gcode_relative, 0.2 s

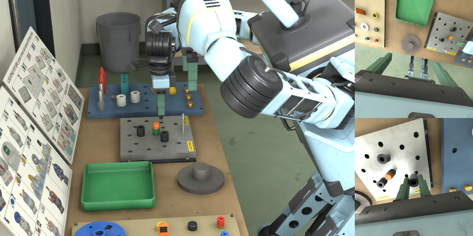R 459 -105 57, -1 -1 -100, 0 -100 1, 23. L 401 163 281, 0 0 -100, 0 -100 0, 110. Base. Camera 541 1476 855, -7 -88 -46, -100 9 0

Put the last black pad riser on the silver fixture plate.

T1 G91 G1 X-2.6 Y17.5 Z-6.5 A0.0 B0.0 C0.0 S0.2
